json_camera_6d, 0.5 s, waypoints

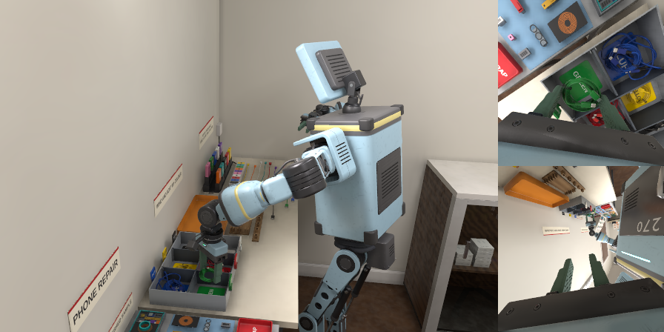R 262 -176 1948, -53 46 -71, 85 29 -45, 31. L -123 338 1289, -7 94 33, -63 -30 72, 69. Base. Camera 872, 3 -93 -35
{"right": {"position": [0.262, -0.176, 1.948], "rotation": [-0.002, 0.837, 0.547, 0.846, 0.293, -0.446], "gripper": 0.031}, "left": {"position": [-0.123, 0.338, 1.289], "rotation": [-0.777, 0.155, -0.611, -0.626, -0.297, 0.721], "gripper": 0.069}, "base": [0.000, 0.000, 0.000]}

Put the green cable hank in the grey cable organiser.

{"right": {"position": [0.262, -0.176, 1.948], "rotation": [-0.001, 0.838, 0.546, 0.846, 0.292, -0.446], "gripper": 0.031}, "left": {"position": [-0.126, 0.367, 1.303], "rotation": [-0.778, 0.153, -0.610, -0.625, -0.293, 0.724], "gripper": 0.063}, "base": [0.000, 0.000, 0.000]}
